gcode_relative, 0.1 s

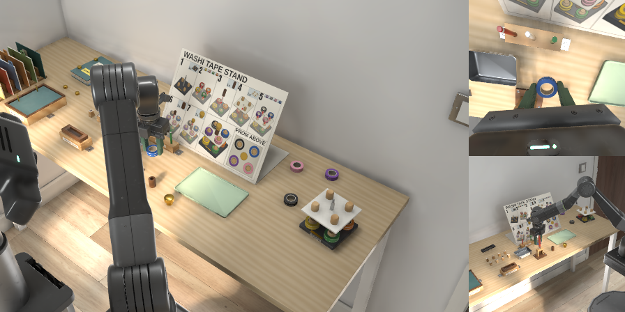R 516 428 61, 0 0 -100, 26 -97 0, 41. Base. Camera -324 -536 1126, 60 46 -66, 61 -79 1

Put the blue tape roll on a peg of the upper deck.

G91 G1 X5.3 Y-22.7 Z11.9 A0.0 B0.0 C-1.0 S35.9
